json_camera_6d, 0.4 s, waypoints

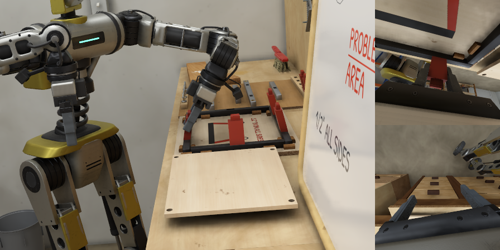R -254 15 1215, 9 95 29, -20 -27 94, 110. L 2 -2 1502, -45 85 27, -2 29 -96, 38. Base. Camera 492, -10 -95 -28
{"right": {"position": [-0.254, 0.015, 1.215], "rotation": [-0.975, 0.146, -0.168, -0.202, -0.265, 0.943], "gripper": 0.110}, "left": {"position": [0.002, -0.002, 1.502], "rotation": [0.894, 0.434, 0.112, -0.020, 0.289, -0.957], "gripper": 0.038}, "base": [0.000, 0.000, 0.000]}

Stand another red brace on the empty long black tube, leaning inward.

{"right": {"position": [-0.254, 0.015, 1.215], "rotation": [-0.977, 0.142, -0.162, -0.195, -0.264, 0.944], "gripper": 0.110}, "left": {"position": [0.002, -0.003, 1.502], "rotation": [0.893, 0.437, 0.110, -0.019, 0.280, -0.960], "gripper": 0.051}, "base": [0.000, 0.000, 0.000]}
